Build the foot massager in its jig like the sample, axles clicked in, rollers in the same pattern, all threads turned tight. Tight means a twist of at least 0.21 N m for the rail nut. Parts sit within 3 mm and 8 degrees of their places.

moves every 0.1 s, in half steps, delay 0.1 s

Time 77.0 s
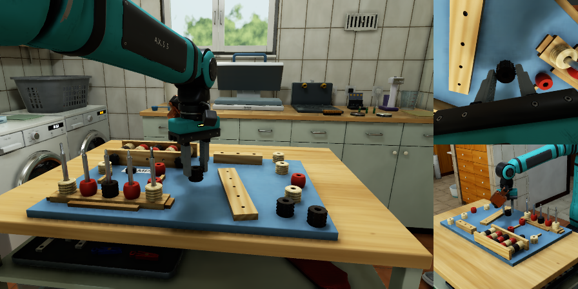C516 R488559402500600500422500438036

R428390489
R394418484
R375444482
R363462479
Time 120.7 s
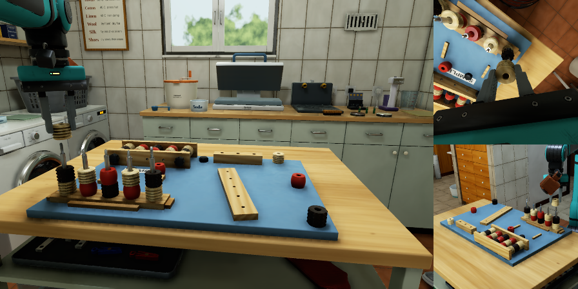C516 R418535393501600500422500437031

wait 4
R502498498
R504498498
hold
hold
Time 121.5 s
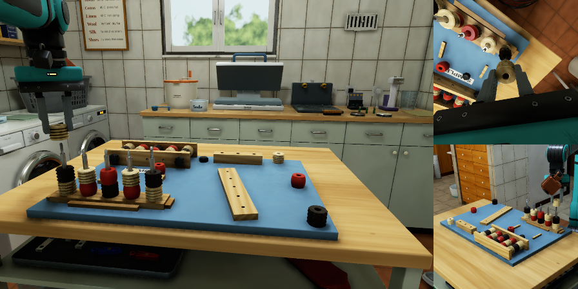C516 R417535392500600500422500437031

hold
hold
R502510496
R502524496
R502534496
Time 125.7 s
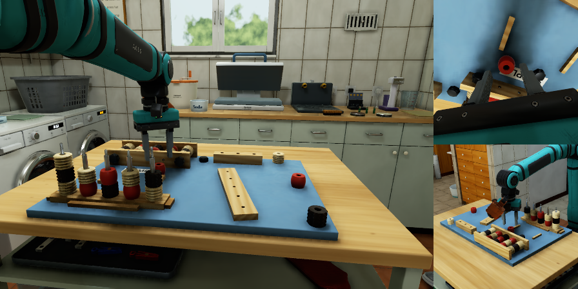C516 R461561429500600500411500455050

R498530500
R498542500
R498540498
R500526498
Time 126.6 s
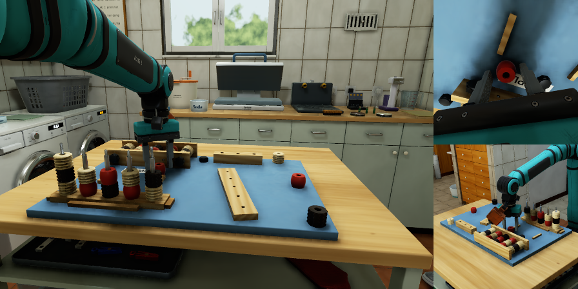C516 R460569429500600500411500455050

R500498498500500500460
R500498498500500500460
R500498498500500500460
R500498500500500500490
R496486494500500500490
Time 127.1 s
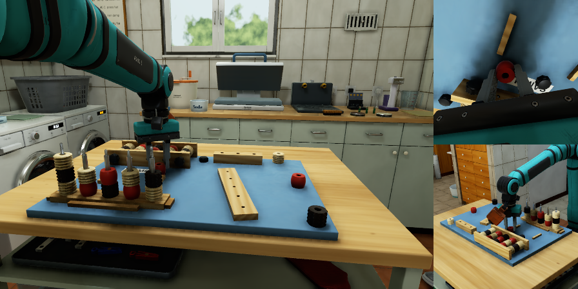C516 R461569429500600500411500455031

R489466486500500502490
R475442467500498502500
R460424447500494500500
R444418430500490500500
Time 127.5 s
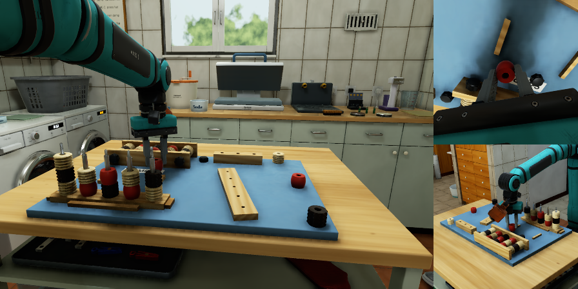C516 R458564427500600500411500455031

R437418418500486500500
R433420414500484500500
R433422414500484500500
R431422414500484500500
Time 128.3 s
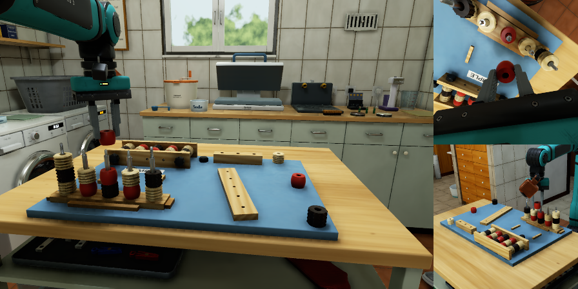C516 R437538400500600501419501441031

R456492442
R475512467500496502500
R490514486500498502500
hold
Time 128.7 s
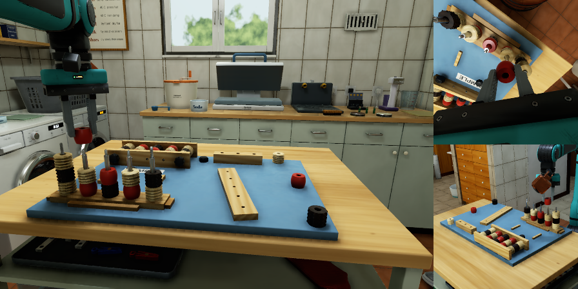C516 R430536391500600500422500438031

R500500498
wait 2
R500512498
R500526498
R500542498
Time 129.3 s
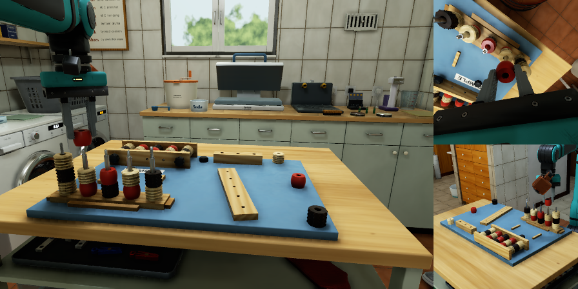C516 R430537391500600500422500438031

R500550498
R500554498
R500552498
R500538498
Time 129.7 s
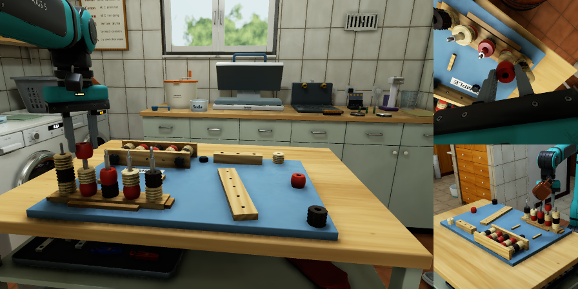C516 R430545391500600500422500438031

hold
hold
hold
hold
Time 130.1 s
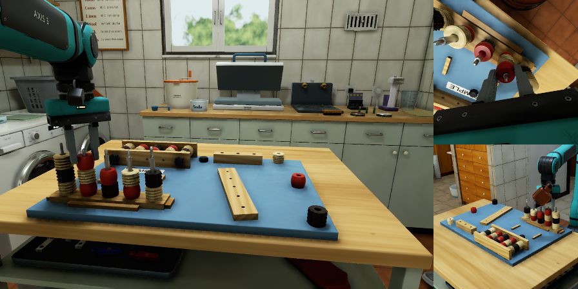C516 R430550391500600500422500438031

R500498498500500500519
hold
hold
hold
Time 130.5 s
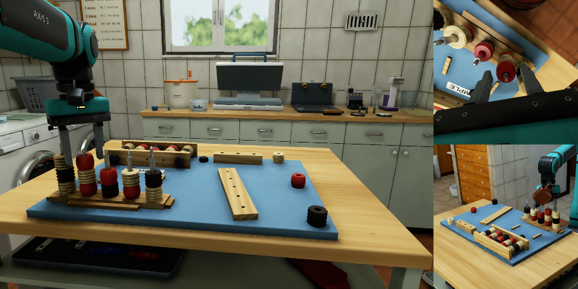C516 R430550391500600500422500438050

R500482498
R502454498
R520428495
R550416488
R587428481
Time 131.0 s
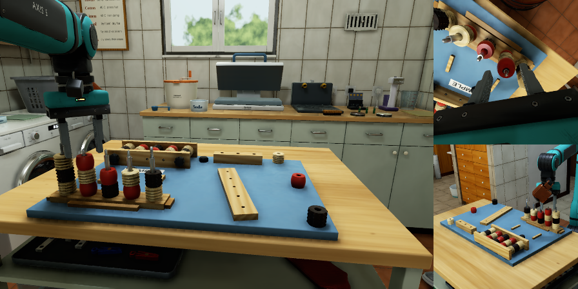C516 R430545391500600500422500438050

R615456474
R633486471
R639506471
R641514471
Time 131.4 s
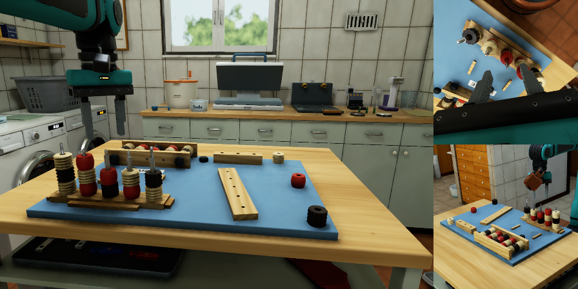C516 R446536388499600500422499438050

R641518469
R643518469
R643518469
R643518469
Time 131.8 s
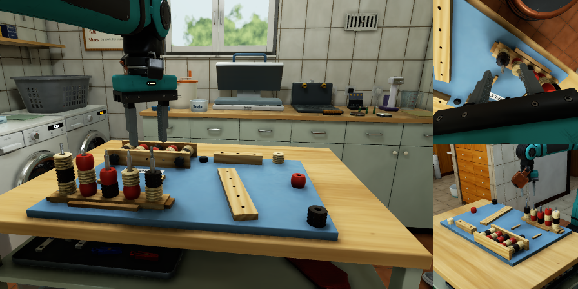C516 R469539383499600500422499438050

R643520469
R643520469
R643520469
R643520471
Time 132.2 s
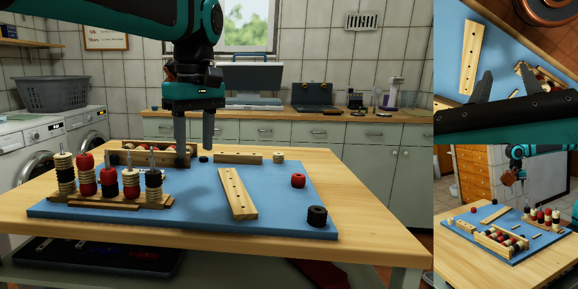C516 R495542378499600500422499438050

R643520471
R641518469
R643518469
R641522469
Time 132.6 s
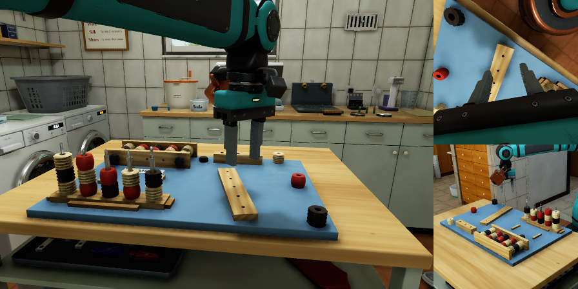C516 R515545374499600500422499438050

R641530471
R627544472
R607564478
R575572483
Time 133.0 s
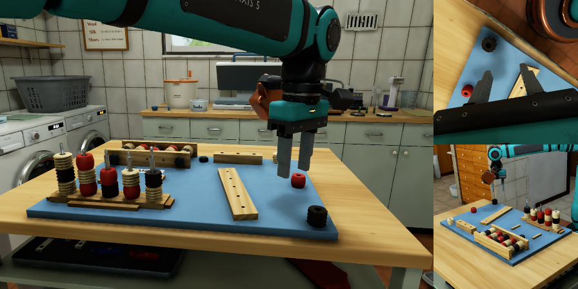C516 R538549369499600500422499438050

R540566489
R516544495
R502522498
hold
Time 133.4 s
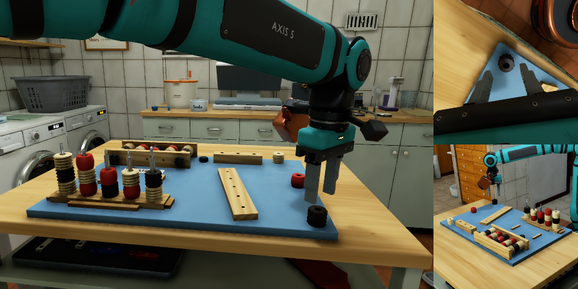C516 R548560367499600500422499438050

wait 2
R498498498
hold
R496498498
R494498498
hold
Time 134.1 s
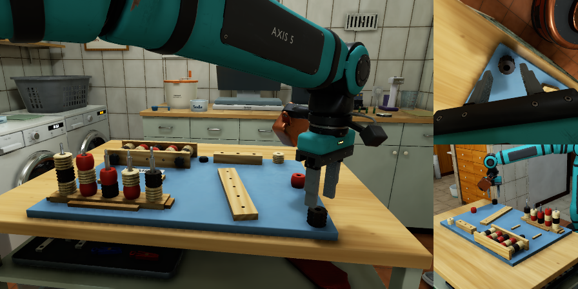C516 R548561367500600500422500438050

hold
hold
hold
R498512498
R498528498
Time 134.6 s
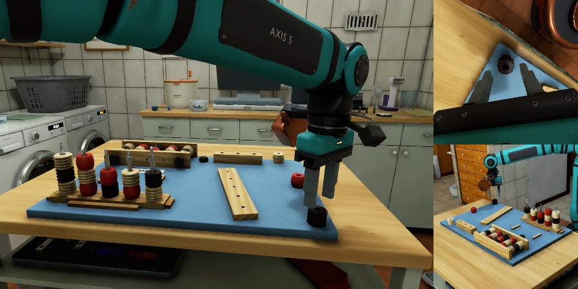C516 R548562367500600500422500438050

R498540498
R498540498
R498526498
hold
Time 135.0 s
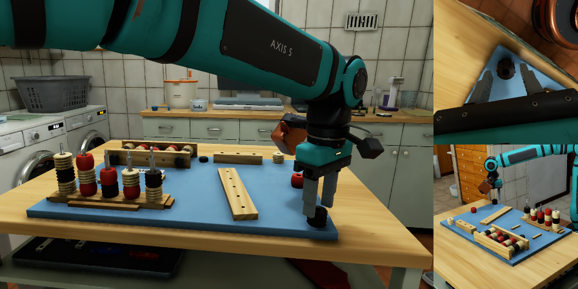C516 R548567367500600500422500438050

R498502498
hold
hold
R498498500500500498460
R498498500500500498460
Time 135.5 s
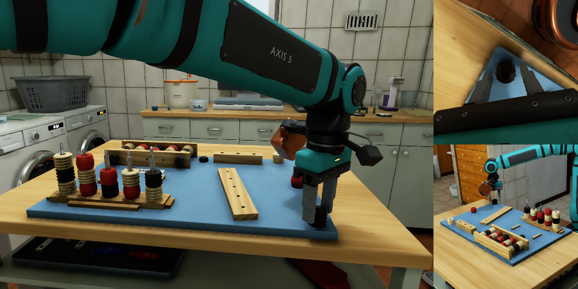C516 R548569367500600500422500438050

R498496498500500500460
R498496498500500500490
R498482498500500500490
R496456500500500500490
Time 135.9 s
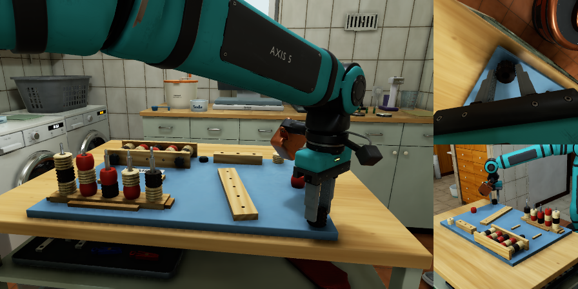C516 R548569367500600500422500438035

R480426503
R454406506
R423406513
R395420518
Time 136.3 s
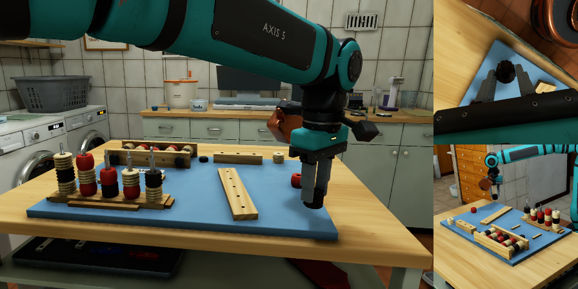C516 R544558368500600500422500438035

R379438524
R369452525
R365460525
R365464525
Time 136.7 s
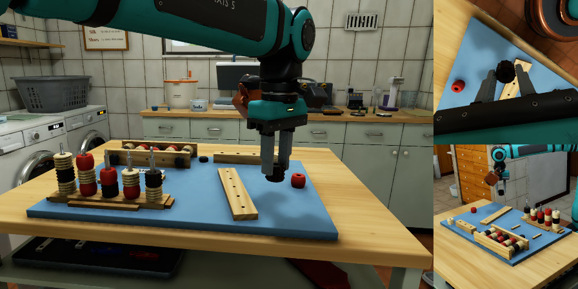C516 R525548372500600499422500438035

R363464525
R365464525
R363464527
R365464525
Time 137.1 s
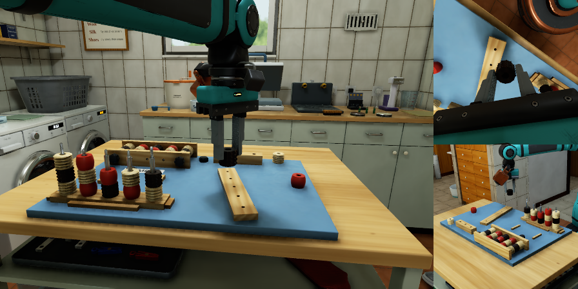C516 R500541377501600499422500438035

R365464527
R365464525
R365464527
R363464527
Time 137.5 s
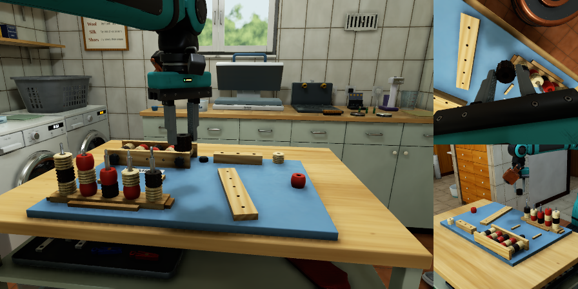C516 R481536381501600500422500438035

R363466525
R363466527
R367480525
R371500525
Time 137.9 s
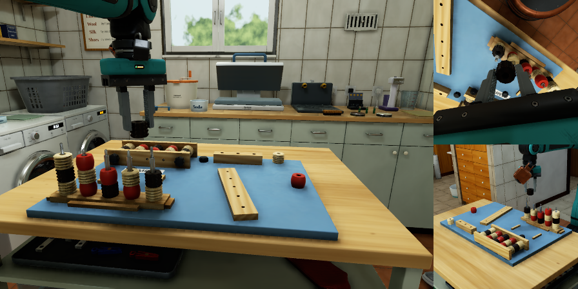C516 R456530386501600500422500438035

R395524520
R429542514
R466544507
R488530502
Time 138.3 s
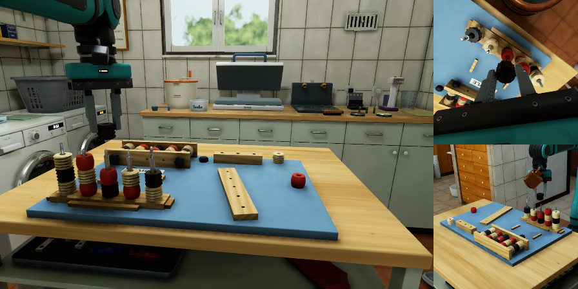C516 R443534389501600499422500438035

hold
hold
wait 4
R502498498
hold
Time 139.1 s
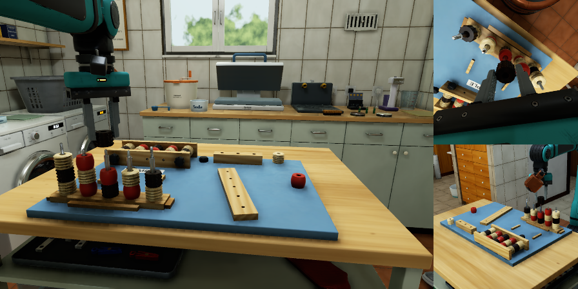C516 R442537389500600500422500438035

hold
hold
R500512500
R500526500
R500542500
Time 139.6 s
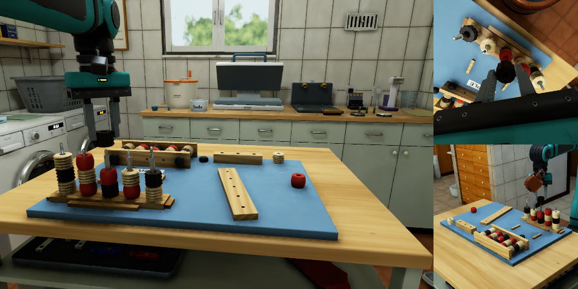C516 R442537389500600500422500438035

R500550498
R500554498
R500554496
R500538498502500500490
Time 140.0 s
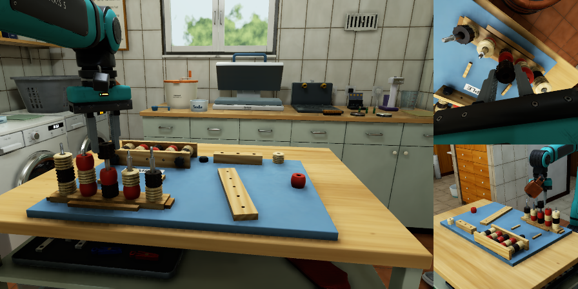C516 R442545389500600499422500438031

R500520498502500500490
R500504498502500500490
hold
hold
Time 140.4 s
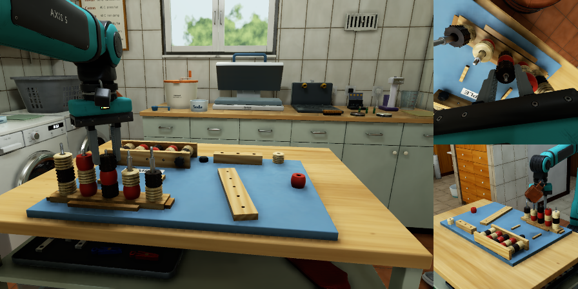C516 R442550389500600500422500438031

hold
hold
R500498498500500500519
hold
hold
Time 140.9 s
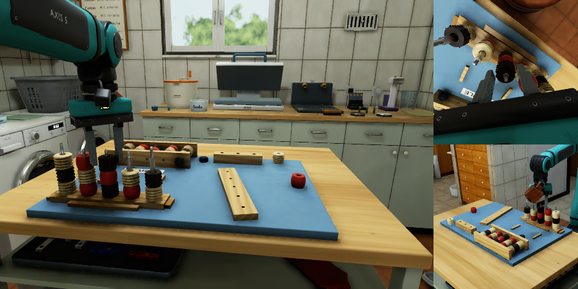C516 R442550389500600500422500438050

hold
R500482498
R500454498
R512422500
R534400505
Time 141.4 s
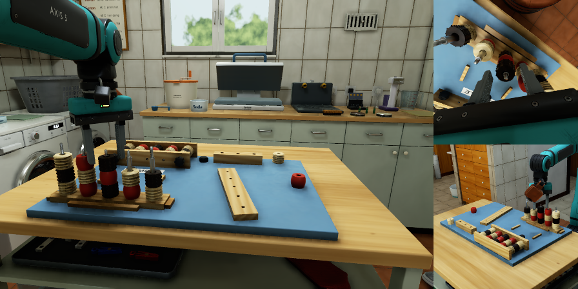C516 R442548389500600500422500438050

R568412512
R601446518
R627486523
R639514523
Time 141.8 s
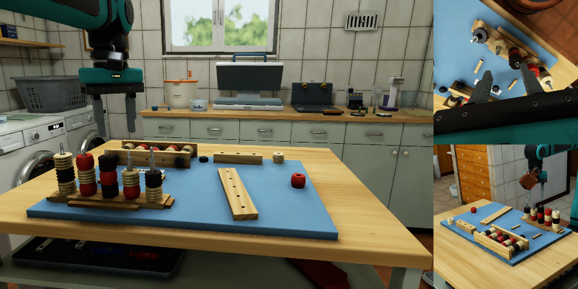C516 R451534391499600500422500438050

R643528525
R643534525
R643536523
R641536523
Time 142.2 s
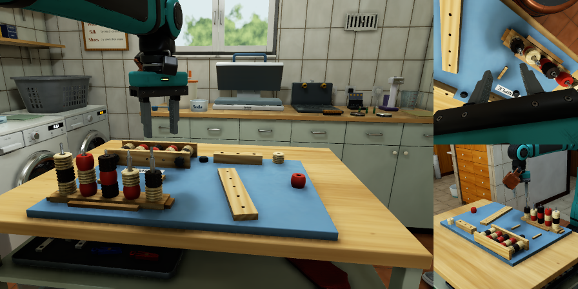C516 R473538396499600500422499438050

R641536523
R641536525
R643536525
R643536525
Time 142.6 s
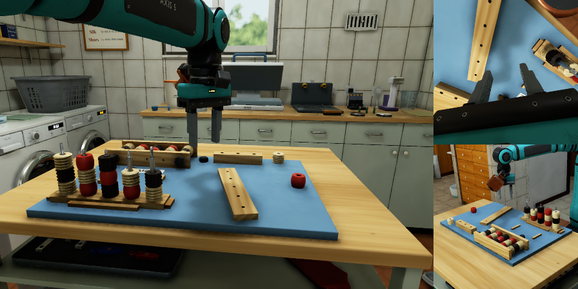C516 R496544400499600500422499438050

R643536525
R641536525
R641536525
R639536525
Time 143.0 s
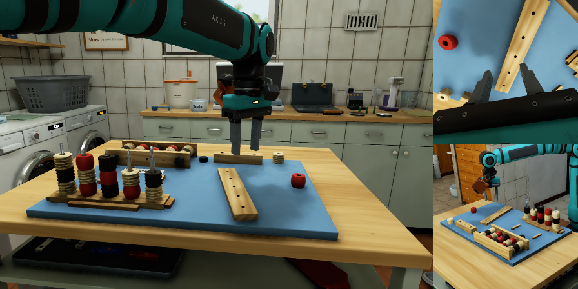C516 R520550404499600500422499438050

R635536523
R629538523
R605538518
R568536512
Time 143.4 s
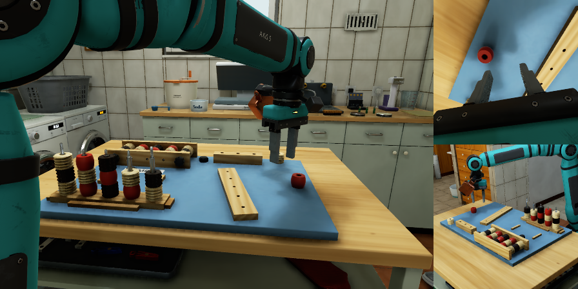C516 R542556409499600500422499438050

R532528505
hold
R502504498500500498500
hold
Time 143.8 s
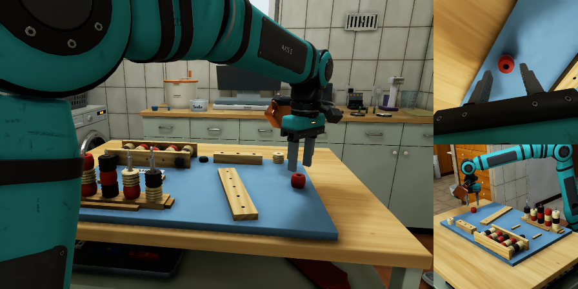C516 R551561410499600500422500438050

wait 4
R496496498
hold
hold
R496512498
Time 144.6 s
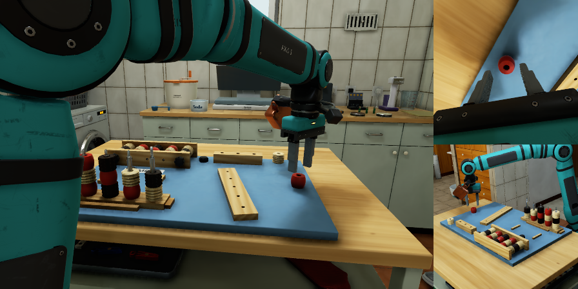C516 R551561410500600500422500438050

R496528498
R496540498
R496538500
R496526500
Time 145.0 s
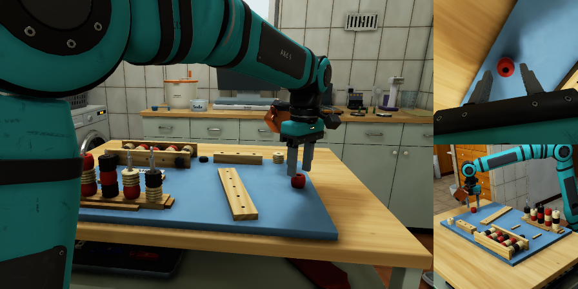C516 R551565410500600500422500438050

hold
R498502498
hold
hold
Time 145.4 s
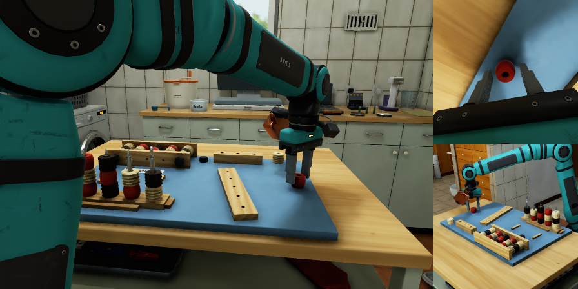C516 R551569410500600500422500438050

R498496498500500500460
R498496498500500500460
R498496498500500500460
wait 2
R498498498500500498465
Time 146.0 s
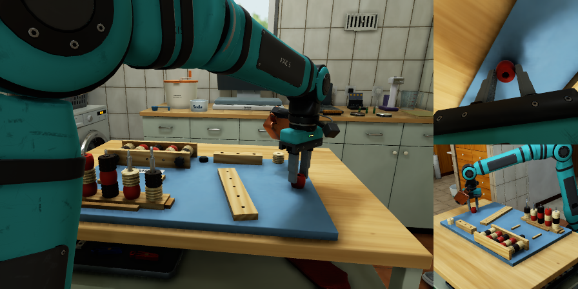C516 R551569410500600500422500438031

hold
hold
R490486498500500500500
R476468493
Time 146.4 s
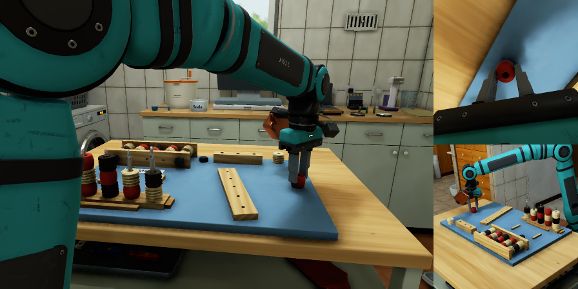C516 R551569410500600500422500438031

R450448488
R419438479
R393440474
R377442470
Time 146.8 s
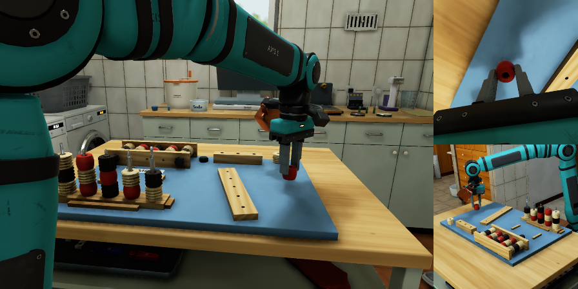C516 R540560408501600500422500438031

R373446470
R373448470
R373448470
R371448469
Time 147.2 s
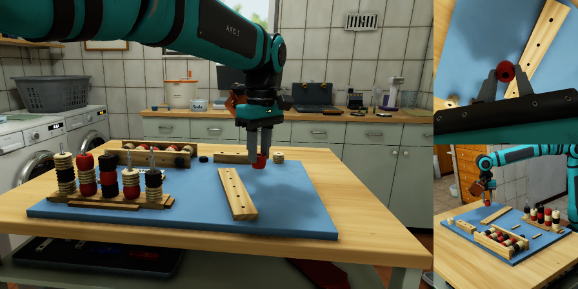C516 R522553404501600500422501438031

R371448469
R371448469
R373448470
R373448470
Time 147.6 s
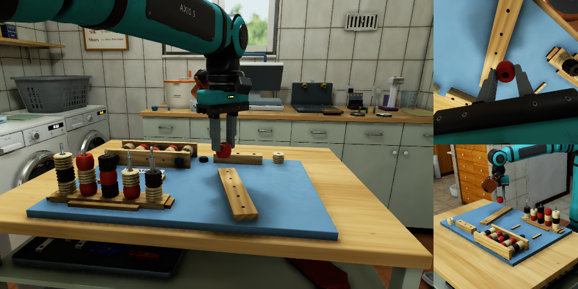C516 R501545399501600500422501438031

R373448468
R373448470
R373448470
R373450470
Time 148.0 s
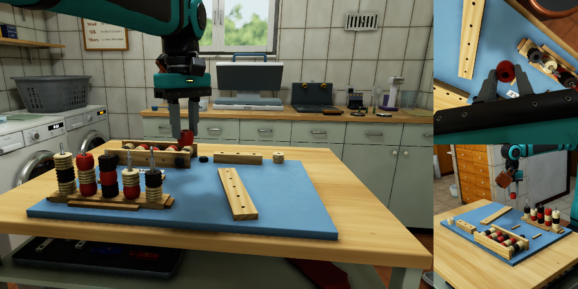C516 R481537394501600500422501438031

R375464470
R377484470
R397510474
R433534484
